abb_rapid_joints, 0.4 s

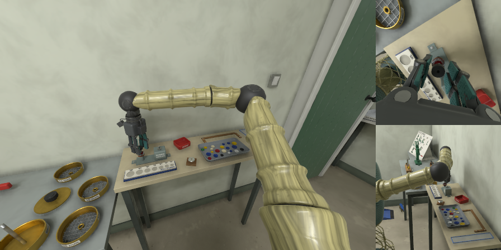R joints 115 31 79 104 -68 -87 -149, 685 -14 85, 0 1 -100, 64 -77 -1, 40. Torso joints 437. Camera 134 -36 465, 82 -35 -46, -39 -92 0
MoveAbsJ [115.4,30.8,78.8,104.1,-68.2,-86.8,-149.4], vmax, fine, tool0;
g_MoveTo 40.0;
Set_torso [436.6];

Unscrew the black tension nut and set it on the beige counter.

MoveAbsJ [117.8,30.5,75.7,104.0,-66.9,-84.7,-127.0], vmax, fine, tool0;
